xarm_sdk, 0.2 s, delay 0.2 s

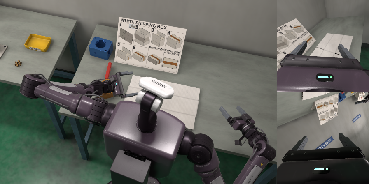R 420 -326 301, 69 70 -19, -59 70 41, 110. L 422 193 233, 65 -71 -28, -76 -57 -31, 110. Base. Camera -483 -154 1639, 52 18 -84, 37 -93 3
right.set_servo_cartesian([420.5, -326.2, 300.7, 114.4, 63.0, 157.2])
right.set_gripper_position(850)
left.set_servo_cartesian([421.6, 192.9, 233.2, -131.8, -65.3, -98.3])
left.set_gripper_position(850)
base.move(0.0, 0.0, 0.0)

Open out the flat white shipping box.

right.set_servo_cartesian([417.9, -320.5, 303.3, 114.8, 63.2, 157.4])
left.set_servo_cartesian([419.1, 198.4, 233.1, -131.4, -65.5, -98.6])
base.move(-0.9, 1.2, 0.0)
